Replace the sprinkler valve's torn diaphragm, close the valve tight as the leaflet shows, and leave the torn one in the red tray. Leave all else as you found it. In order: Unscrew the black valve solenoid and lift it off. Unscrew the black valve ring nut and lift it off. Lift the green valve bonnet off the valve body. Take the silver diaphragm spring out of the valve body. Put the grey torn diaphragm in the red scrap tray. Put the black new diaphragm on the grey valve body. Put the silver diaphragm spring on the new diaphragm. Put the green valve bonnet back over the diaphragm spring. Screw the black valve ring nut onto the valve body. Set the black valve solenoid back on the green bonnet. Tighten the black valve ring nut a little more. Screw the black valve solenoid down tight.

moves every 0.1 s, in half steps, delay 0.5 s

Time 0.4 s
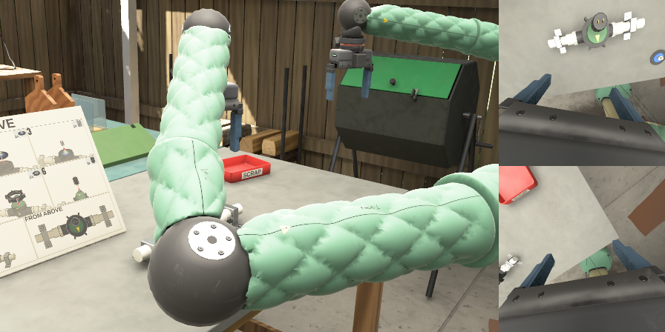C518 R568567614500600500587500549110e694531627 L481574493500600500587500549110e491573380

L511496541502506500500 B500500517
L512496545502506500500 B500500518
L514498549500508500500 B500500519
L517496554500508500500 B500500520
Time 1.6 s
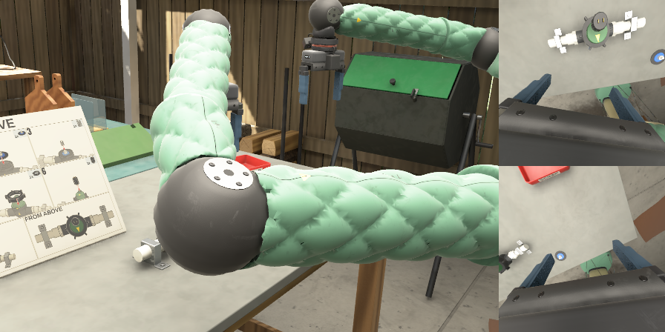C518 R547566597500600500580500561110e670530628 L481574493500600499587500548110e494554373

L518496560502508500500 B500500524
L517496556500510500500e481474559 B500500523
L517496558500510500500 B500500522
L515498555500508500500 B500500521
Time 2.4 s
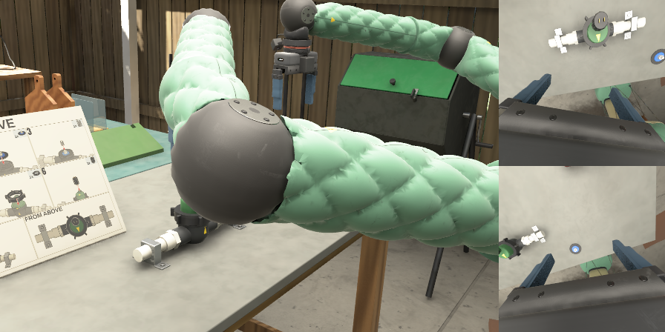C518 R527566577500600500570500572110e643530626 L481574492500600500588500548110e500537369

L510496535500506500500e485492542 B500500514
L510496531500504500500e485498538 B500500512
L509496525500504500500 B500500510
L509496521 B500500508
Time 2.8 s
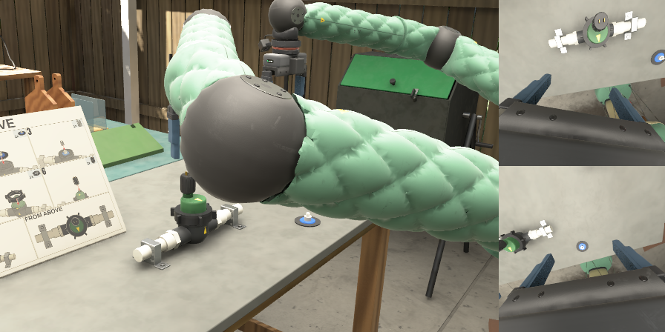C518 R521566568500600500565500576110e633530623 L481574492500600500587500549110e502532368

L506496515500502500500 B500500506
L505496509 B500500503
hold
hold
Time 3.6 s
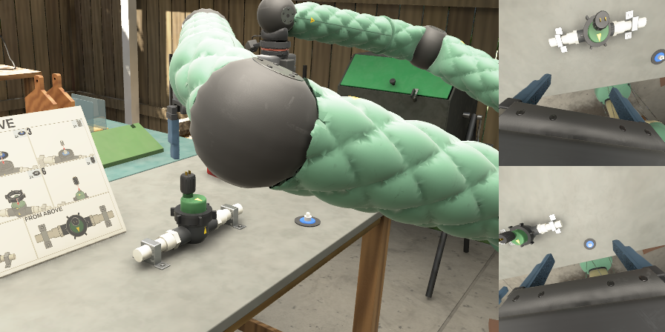C518 R515566561500600500562500579110e625530621 L481574492500600500587500549110e504529368

L480522565500560502460e487470572
L478524567500572502469e486476580
L478528565500580500500e484484581
L478524563502574502500
L481522559502562502500
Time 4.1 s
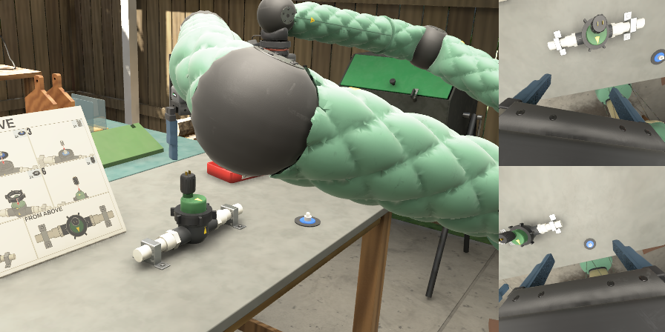C518 R515566560500600500562500579110e625530621 L480575495501600500589500545104e504525371

L486516546500542502500
L492510531500522500500
L498502514502508500500
L502498504
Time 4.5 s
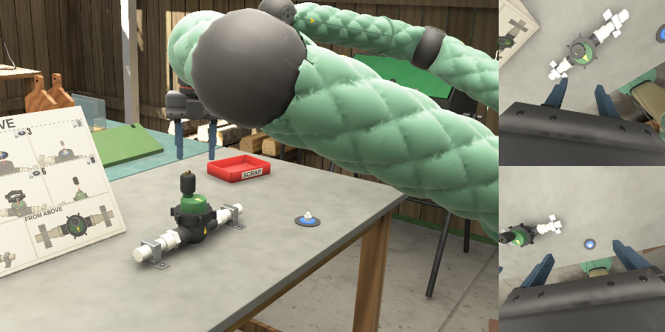C518 R515567561500600500562500579110e625530621 L475581509500600499600500495052e502518385

hold
hold
hold
hold
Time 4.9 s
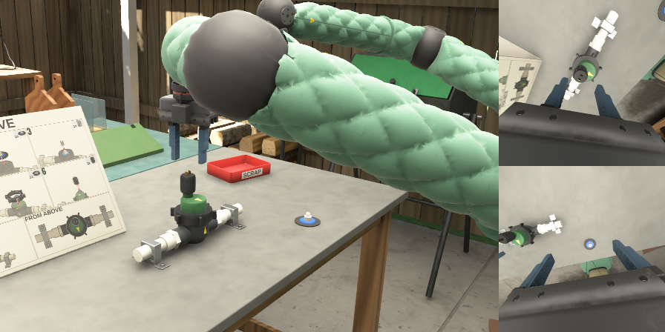C518 R515567561500600500562500579110e625530621 L470586519500600500593499462052e499519396

L504496501
L506494501
hold
hold
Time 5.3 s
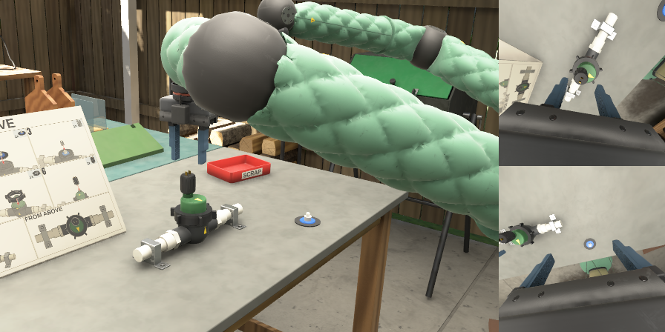C518 R515566561500600500562500579110e625530621 L471586519500600500593500462052e499519395

L502496500
hold
hold
hold
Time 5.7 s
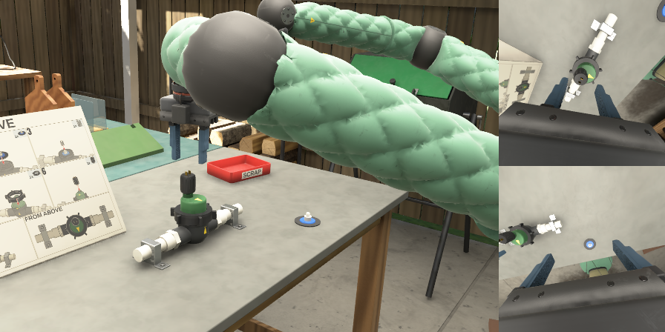C518 R515566561500600500562500579110e625530621 L471585519500600500593500462052e499519396

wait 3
L502508498
L500522498
L500542498e495502523
L502552500e497498525
L504544501
L504536499
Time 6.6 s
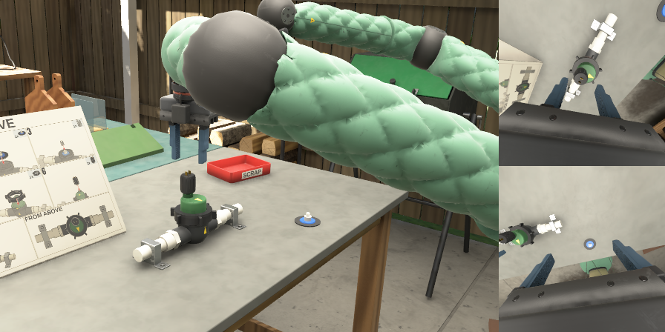C518 R515566561500600500562500579110e625530621 L471586519500600500593500462052e499520395

L502524500
L502516500
L504506499
hold
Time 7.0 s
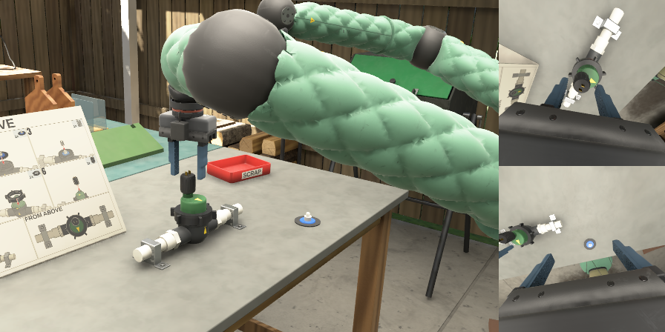C518 R515567561500600500562500579110e625530621 L470597519500600500593500462052e499519397

hold
L502496500500500500464
hold
hold
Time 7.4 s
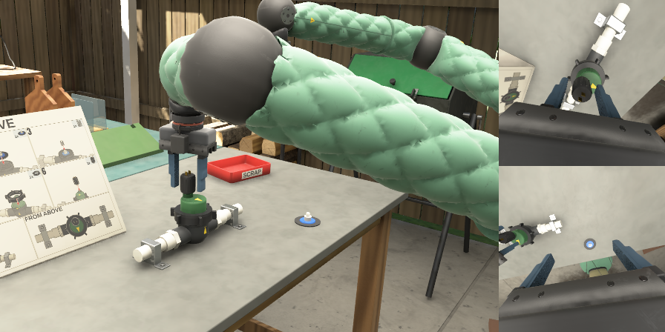C518 R515566561500600500562500579110e625530621 L470601519500600500593500462052e498521397

hold
hold
hold
hold
hold
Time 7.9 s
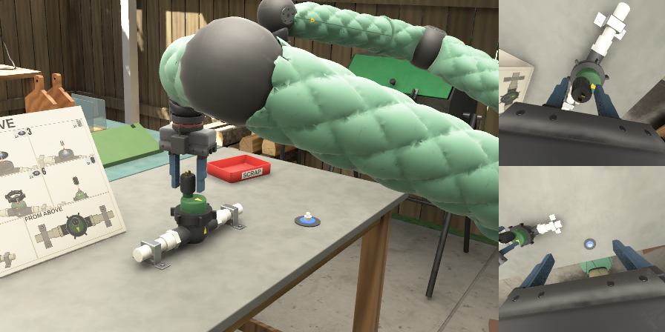C518 R515566561500600500562500579110e625530621 L470601519500600500593500462037e498521397

L504496499498458500500
L504496499498416500500
L504496501500396500500e503484524
L504496501498394500500
L504496499498392500500
L504496499500392500500e507478527
L502496500498394500500
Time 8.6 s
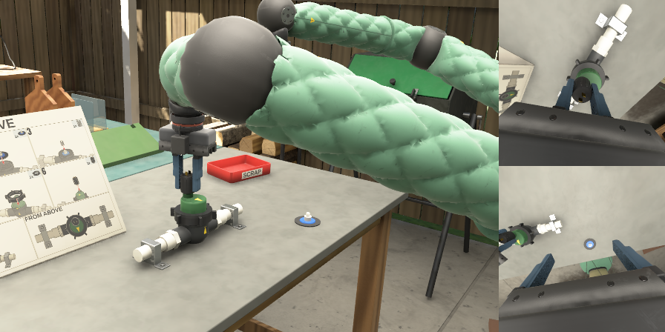C518 R515566561500600500562500579110e625530621 L470601519500600500598500483030e500518398

L502496500498394500500
L502496500500392500500e508476531
L502496500500390500500
L502496500500392500500
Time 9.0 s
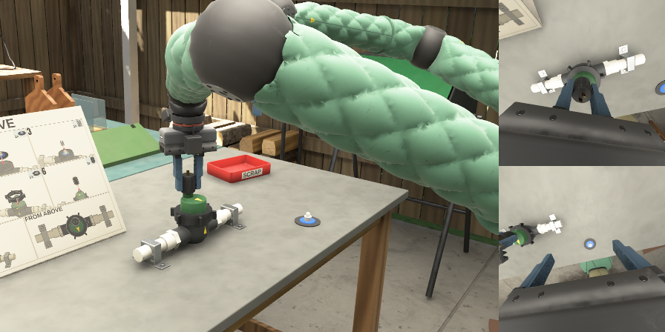C518 R515566561500600500562500579110e625530621 L470601519500600500582500558030e502512400

L502496500500396500500
L502496500500392500500
L502496500500394500500
L504496498500396500500
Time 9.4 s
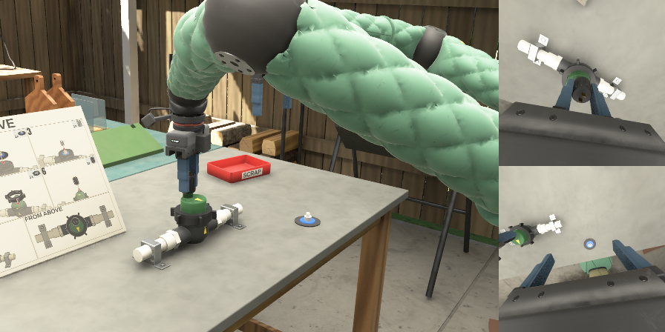C518 R515566561500600500562500579110e625530621 L470601519500600500526500597030e505507402

L504496498500398500500e513482539
L504496498500410500500e492512517
L504496498500430500500e471540498
L504496498500460498500
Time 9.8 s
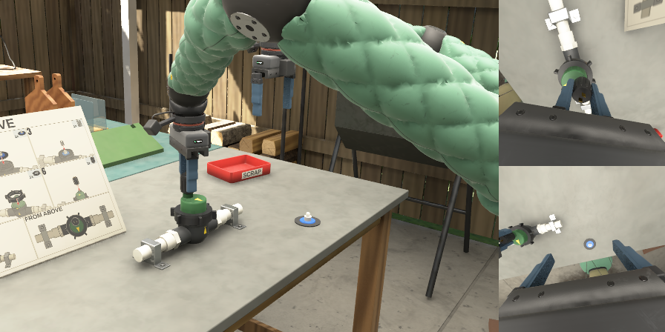C518 R515566561500600500562500579110e625530621 L470601519500600500439500579030e511495409

Le483524510
L504496499500498500500
hold
hold
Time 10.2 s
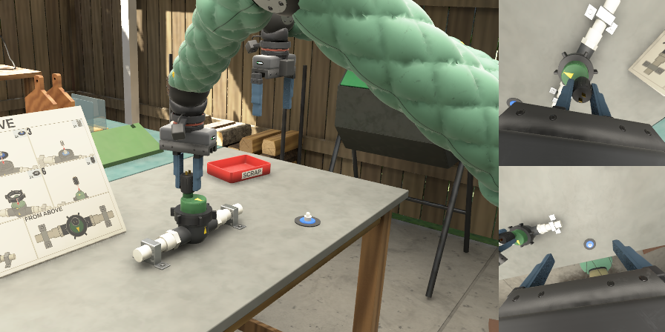C518 R515567561500600500562500579110e625530621 L470601519500600500404500528030e513492411

L504496499500502500515
hold
hold
hold
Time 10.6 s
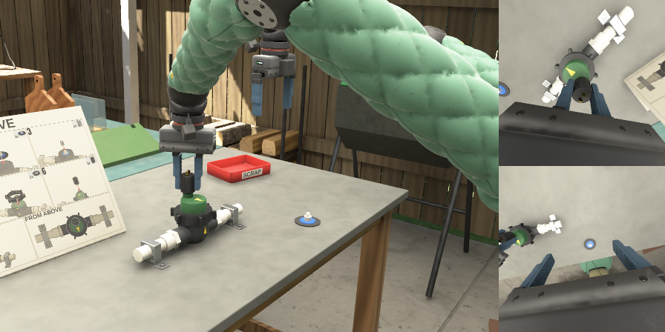C518 R515566561500600500562500579110e625530621 L470601519500600500400500510030e511495409

L504498499500508500500e481524510
L502498500500542500500e462558489
L502498500500578500500
L500498498500596500500e465560492
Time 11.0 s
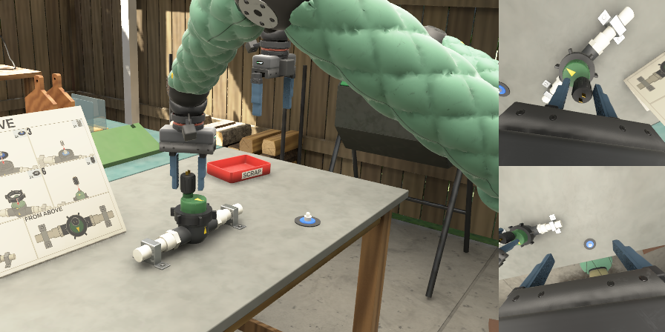C518 R515566561500600500562500579110e625530621 L470601519500600500400500510045e511495409

L504494501500600500500
L504496501500602500500
L504496501500602500500
L504498499500602500500e476544503
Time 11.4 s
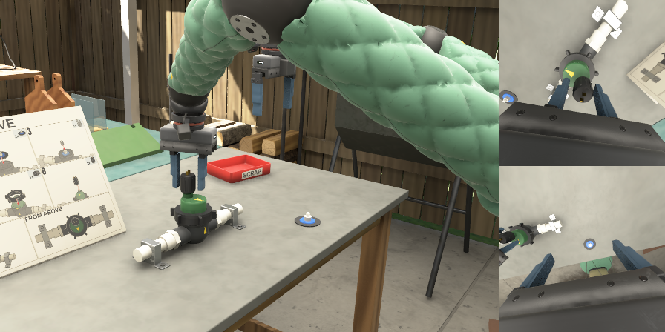C518 R515566561500600500562500579110e625530621 L470601519500600500405500531045e509499406

L502498500500600500500e483530508
L502498498500602500500
L504494501500602500500
L504496501500604500500
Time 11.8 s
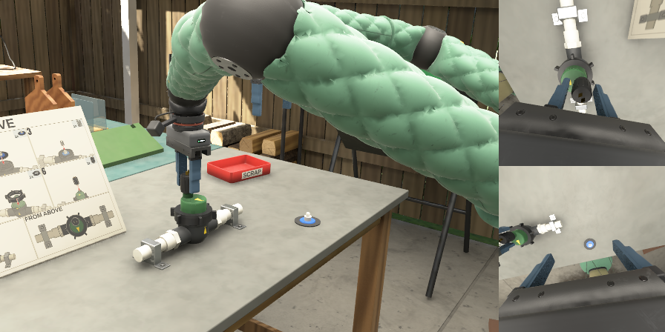C518 R515566561500600500562500579110e625530621 L470601519500600500461500592045e503510401

L502496500500604500500
L502498500500604500500e483538506
L502496500500602502500
L504498499500604502500
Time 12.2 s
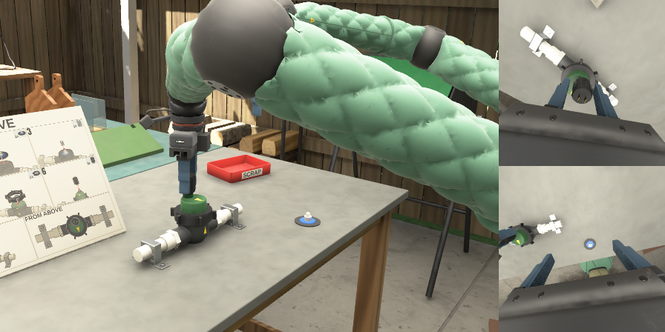C518 R515566561500600500562500579110e625530621 L470601519500600500526500597045e501514399

L504496499500602500500e485532510
L504496499500602500500
L502498500500604500500
L502496502500600500500
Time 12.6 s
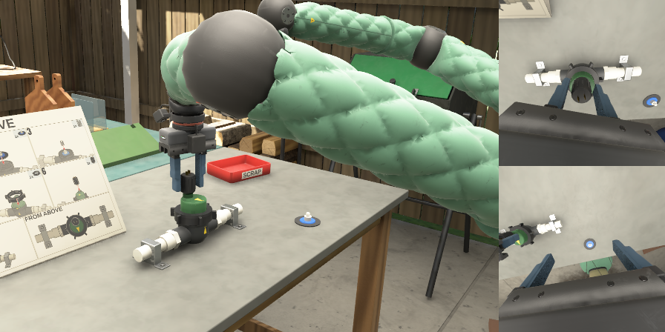C518 R515566561500600500562500579110e625530621 L470601519500600500586500551045e499519398

L504496501500596500500
L504496499500598502500
L504498499500598502500e500492518
L502496500500600500500
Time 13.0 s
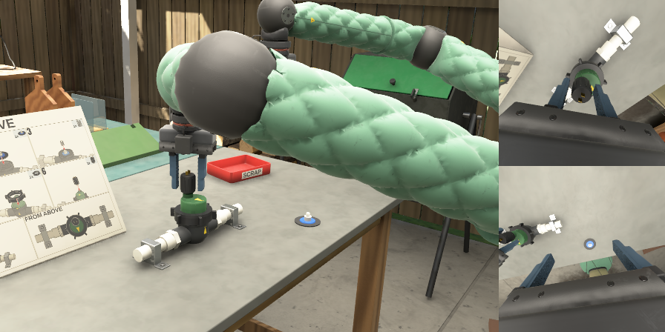C518 R515566561500600500562500579110e625530621 L470601519500600500594500466045e497525396

L502494502500602500500
L502498500500602500500
L502496500500598500500e498498516
L504496499500590500500e507474523
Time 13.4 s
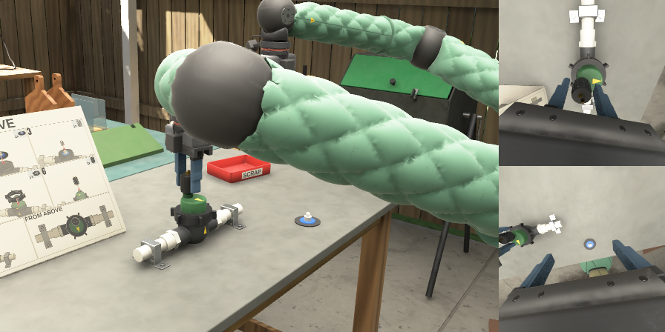C518 R515566561500600500562500579110e625530621 L470601519500600500555500417045e496527396

L504494499500574502500e507474523
L504496499500550502500
L502498500500522500500
L502498500
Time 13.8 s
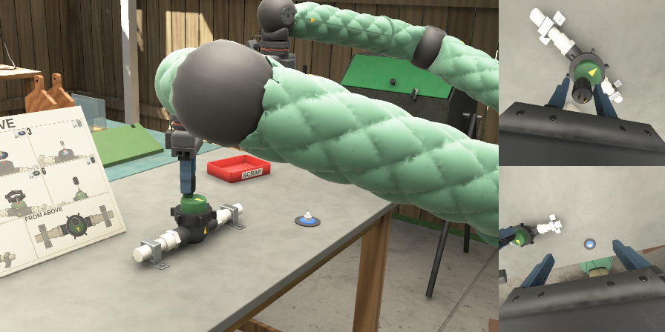C518 R515567561500600500562500579110e625530621 L470601519501600500474500403045e497526396

L502498500500500500471
hold
hold
hold
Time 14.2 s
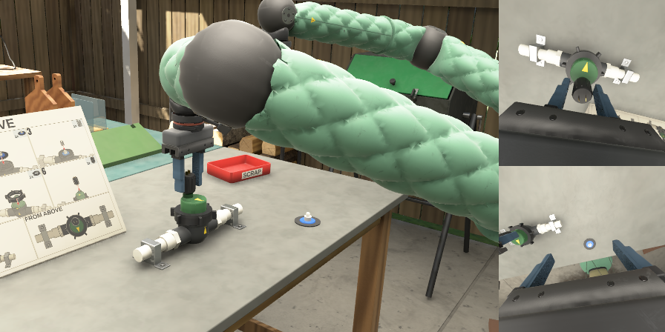C518 R515566561500600500562500579110e625530621 L470601519500600500440500420045e498522397

hold
L504494499500474500500
L504494499500434500500
L504494499500408500500
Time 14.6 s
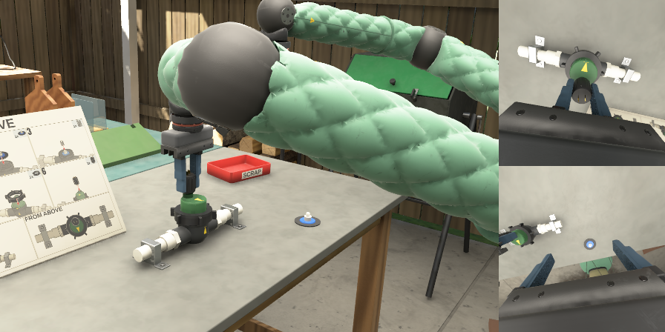C518 R515566561500600500562500579110e625530621 L470601519500600500440500420030e498522397

L504494499500398500500
L504494501500400500500
L504494501500396500500e503482526
L504494499500398500500
L504494499500396500500
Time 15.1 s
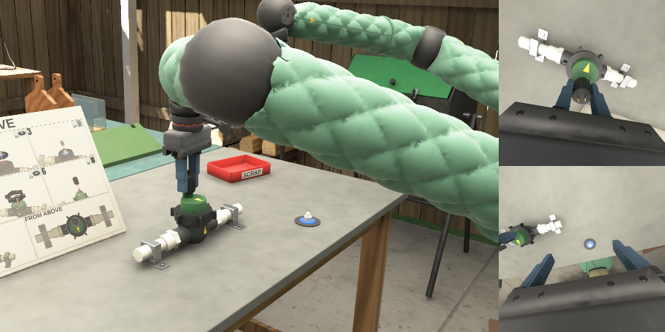C518 R515566561500600500562500579110e625530621 L470601519500600500459500409030e499520397

L504494499500398500500
L504494499500396500500
L504494499500396500500
L504494499500396500500
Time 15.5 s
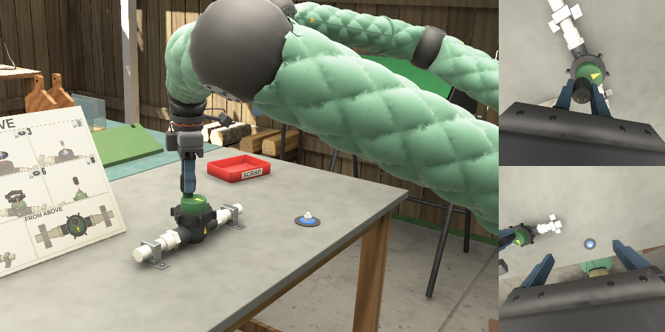C518 R515566561500600500562500579110e625530621 L470601519500600500543500410030e502513400

L504494499500398500500
L504494499500396500500
L504494499500396500500
L504494499500398500500
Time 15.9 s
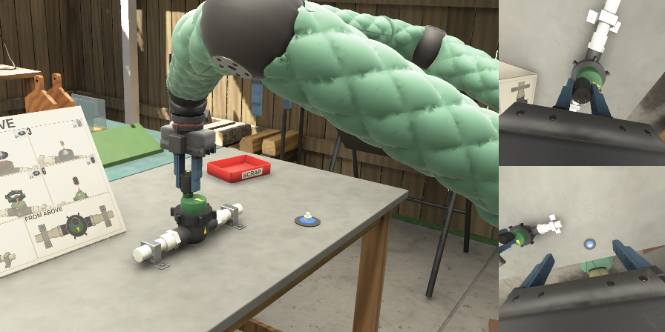C518 R515566561500600500562500579110e625530621 L470601519500600500594500466030e505505403

L504494499500398500500e508486535
L504494499500404500500e499502526
L504494499500406500500e490514517
L504494499500408500500e490510519
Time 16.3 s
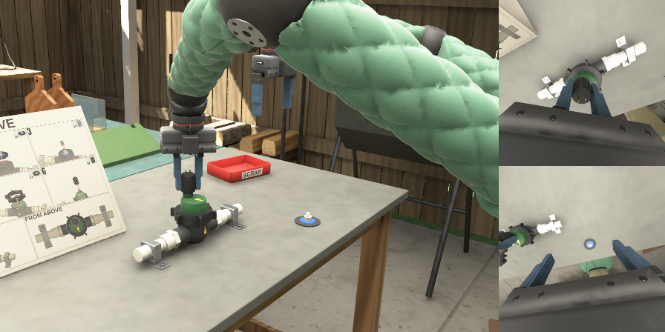C518 R515566561500600500562500579110e625530621 L470601519500600500591500541030e510497407

L504494499500406500500e488516514
L504494499500404500500e490510519
L504494499500406500500e488516514
L504494499500406500500e490512517
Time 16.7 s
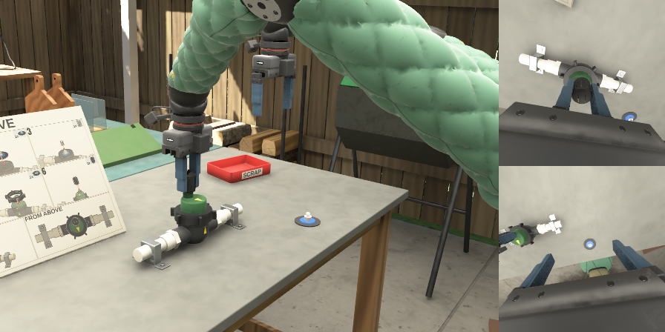C518 R515567561500600500562500579110e625530621 L470601519500600500547500588030e513493410

L504494499500406500500e488518514
L504494499500406500500
L504494499500408500500e492510517
L504496501500414500500e478530505
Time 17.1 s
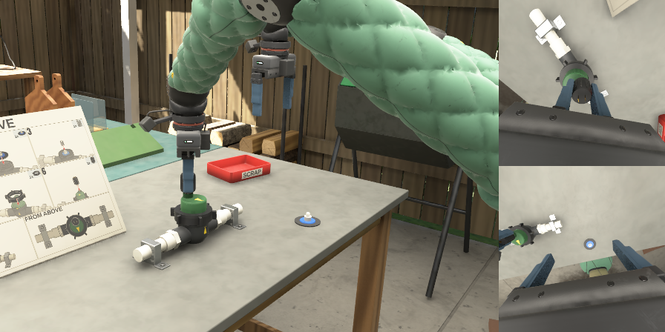C518 R515567561500600500562500579110e625530621 L470601519500600500479500598030e512493410

L504496499500428500500e467550492
L504496499500452500500e469546496
L504496499500478500500
hold
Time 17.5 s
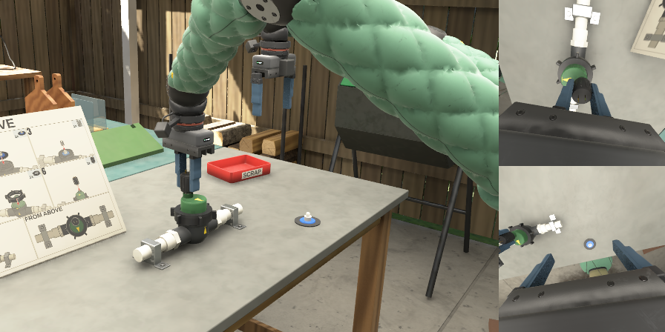C518 R515566561500600500562500579110e625530621 L470601519500600500415500553030e513493410

hold
L504496499500502500515
hold
L504496499500500500500
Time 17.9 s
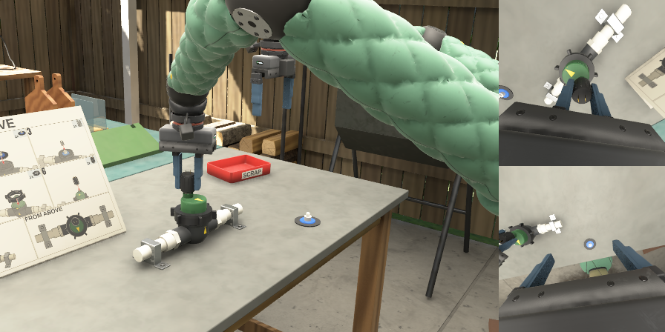C518 R515566561500600500562500579110e625530621 L470601519500600500401500513030e509498407

hold
hold
L502496502500526500500
L502496502500566500500
